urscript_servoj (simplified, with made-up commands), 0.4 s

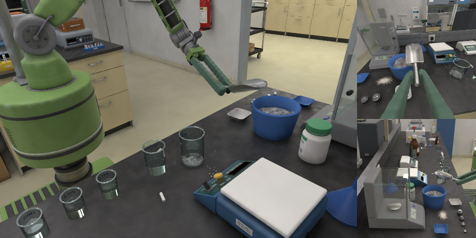R joints 15 50 104 -84 60 -35, 574 -416 152, -8 -86 -50, -100 5 8, 18. Torso joints 114. Camera -141 -1017 547, 54 68 -49, 76 -65 -7
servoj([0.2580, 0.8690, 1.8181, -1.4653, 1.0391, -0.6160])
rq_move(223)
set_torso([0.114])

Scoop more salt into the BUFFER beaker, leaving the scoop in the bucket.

servoj([0.2347, 0.9506, 1.6476, -1.1826, 1.1986, -0.6666])
rq_move(255)
